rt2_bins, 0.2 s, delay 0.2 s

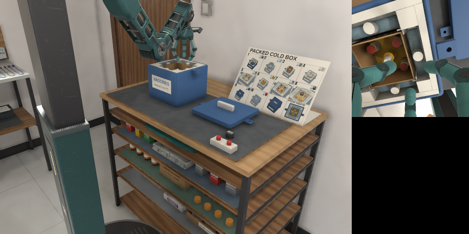R 540 238 1103, 3 2 -100, -59 -81 -4, 49, tips 0 -33 152, 28 16 153, -29 17 152. Base. Camera -265 -881 1438, 50 75 -44, 83 -56 0

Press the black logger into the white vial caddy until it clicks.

0 124 92 121 129 129 114 169 128 128 128 128 128 128 128 128 128 128 128 128
